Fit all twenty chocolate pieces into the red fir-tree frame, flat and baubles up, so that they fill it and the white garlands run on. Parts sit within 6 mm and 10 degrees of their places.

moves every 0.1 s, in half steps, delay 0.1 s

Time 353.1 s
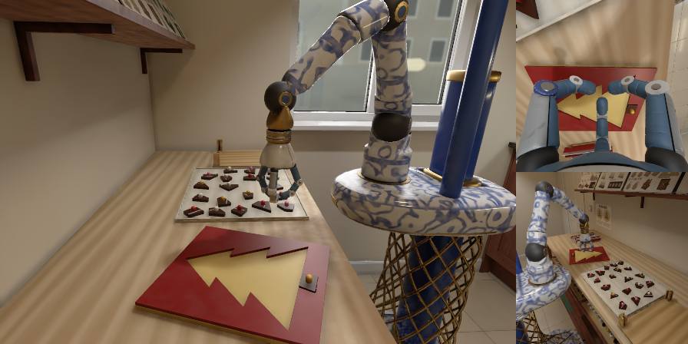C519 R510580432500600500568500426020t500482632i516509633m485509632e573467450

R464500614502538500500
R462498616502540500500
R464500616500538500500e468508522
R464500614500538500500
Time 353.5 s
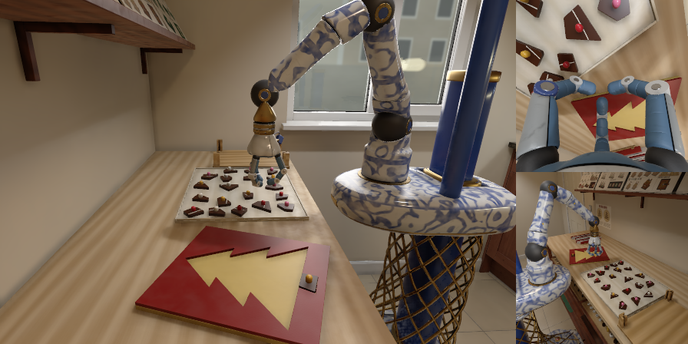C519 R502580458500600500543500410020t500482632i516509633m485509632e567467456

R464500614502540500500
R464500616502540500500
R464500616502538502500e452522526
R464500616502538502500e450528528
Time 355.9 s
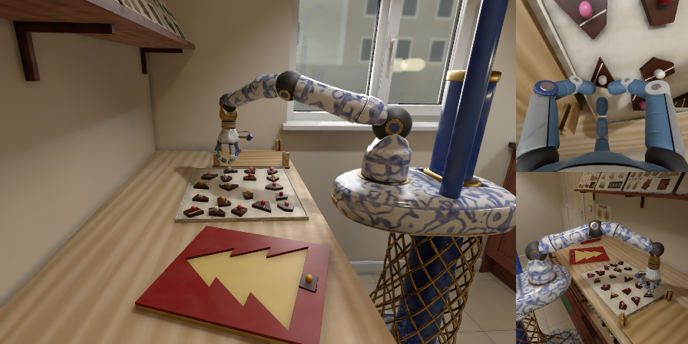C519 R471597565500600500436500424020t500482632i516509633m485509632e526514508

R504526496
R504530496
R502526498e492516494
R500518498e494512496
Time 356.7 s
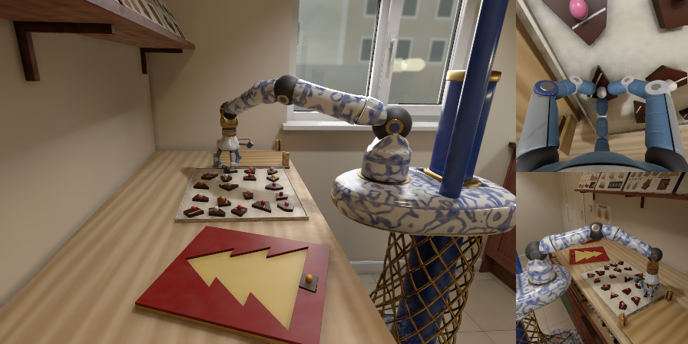C519 R471605564500600500436500423020t500482632i516509633m485509632e524518507

Rt500505500i496497500m504497500
Ri496497500
Rt500504500i496497500m504497500
Rt500499500i495498500m501500500
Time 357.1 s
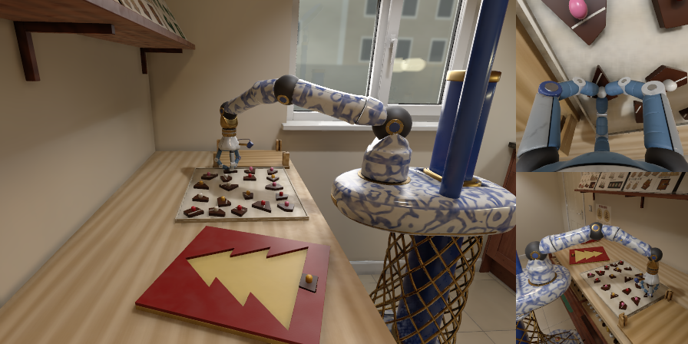C519 R471605564500600500436500423012t500486632i512507633m488507633e524518507

Rt500500499i498499498m502499498
Rt500503498i496498496m505497496
hold
hold
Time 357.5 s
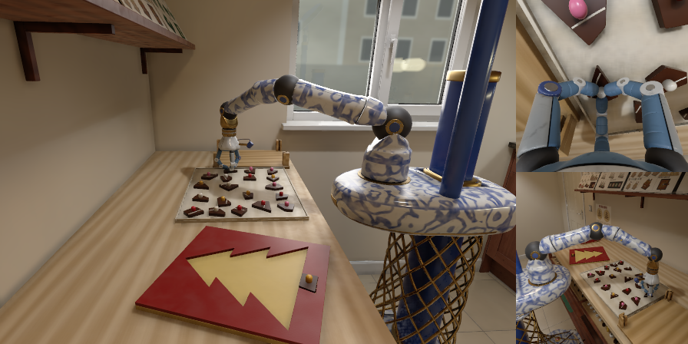C519 R471605564500600500436500423010t500486632i511506632m489506632e524518507

hold
R500474500500502500500
R500444498500504500500
R502420486500508500500i496498497
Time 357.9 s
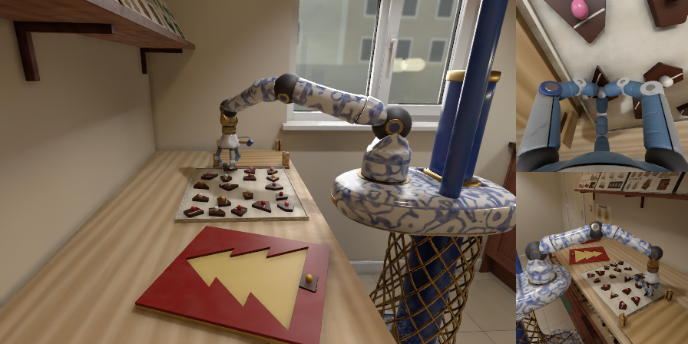C519 R471601564500600500435500424010t500487632i511506632m489506632e525516507

R504408472500512500500
R506416442500514498500t500503498
R510434412498516498500e512438420
R512464390500518498500
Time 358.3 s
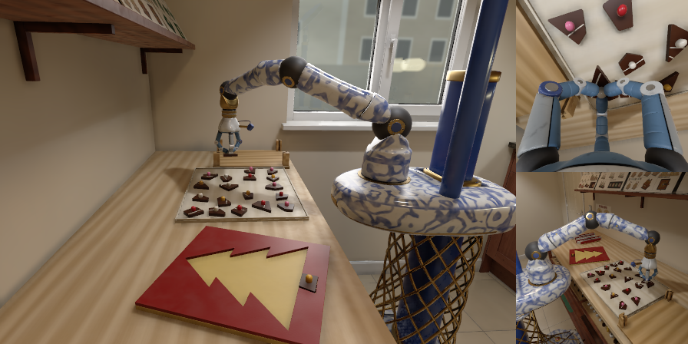C519 R472583555500600500428500431009t500487632i511506632m489506632e528504500

R512488380500520498500
R512498378500522498500
R514500378498522498500e526470412
R514500378498522498500e528478414
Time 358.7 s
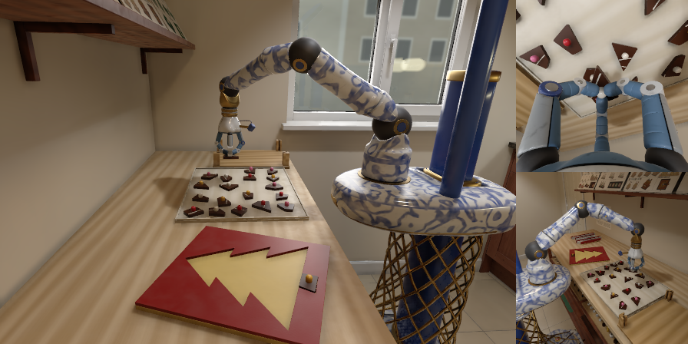C519 R475580529499600501418500443009t500487632i511506632m489506632e532492479

R512500378500524498500e532480420
R514500380500524498500e534484424
R514500380498526498500e534488426
R512500380500526498500e536492430
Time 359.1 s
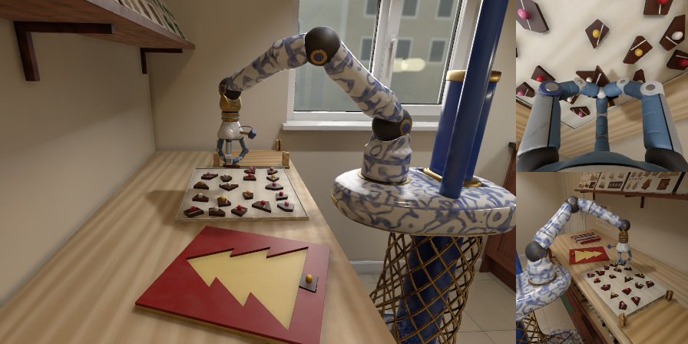C519 R477580502499600500409500459009t500487632i511506632m489506632e539487461

R512500380500526498500e538496434
R514500380498526498500e538500438
R514500382498526500500e538502440
R514500382500526500500e538506442
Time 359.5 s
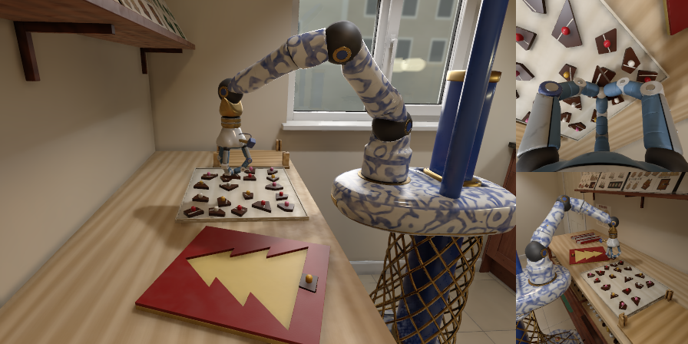C519 R480580475500600500402500479009t500487632i511506632m489506632e548486445

R514500380500526498500e538510446
R512500380498526498500e536514448
R512500382498526500500e534518450
R512500382500524500500e532520454
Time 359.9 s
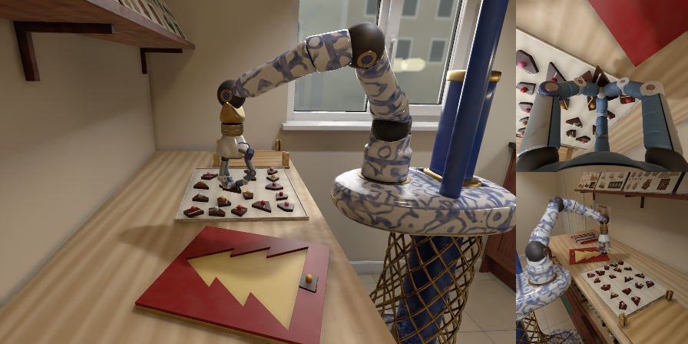C519 R483580448500600500400500499009t500487632i511506632m489506632e556489432

R514500380500524500500e528524458
R514500382498524500500i496498498m504496497e526526460
R512500382498524500500e520530462
R512500382498524500500e516532466
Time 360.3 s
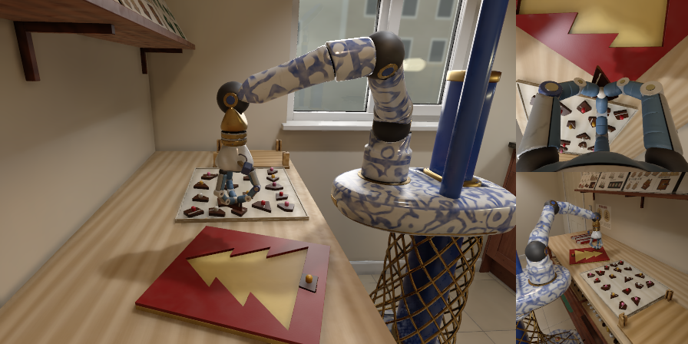C519 R485580421500600500402500517009t500487632i511506632m489506632e563494422

R512500382500522500500e510536470
R512500380500520500500e504540474
R512504382498520500500e496544476
R510520390498518500500e490552480
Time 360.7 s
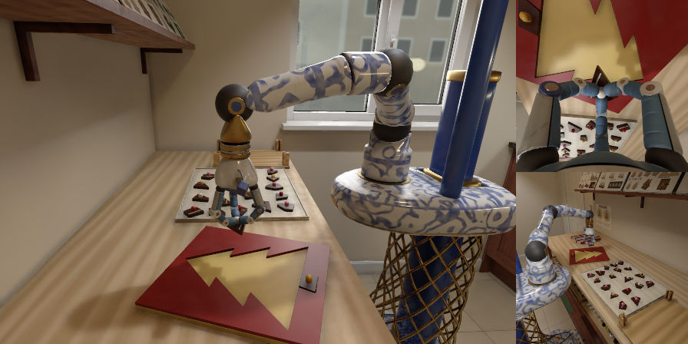C519 R488580394500600501406500533009t500487632i511506632m489506632e566502415

R508540404498516500500e484558484
R506556434498514500500e486554486
R502564464496510500500
R498558488496506500500
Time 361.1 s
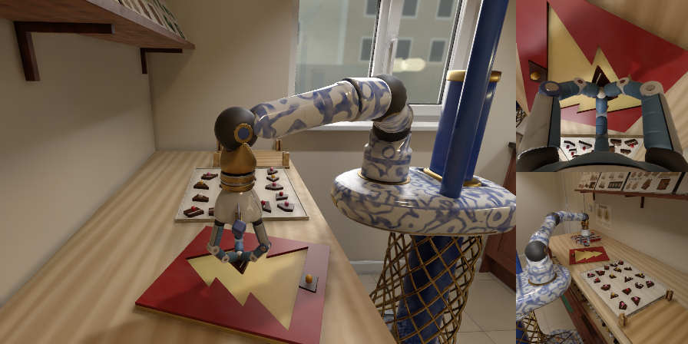C519 R490590376500600501410500544009t500487632i511506632m489506632e563515411

R498544498498504500500
R500522500
hold
R500500502
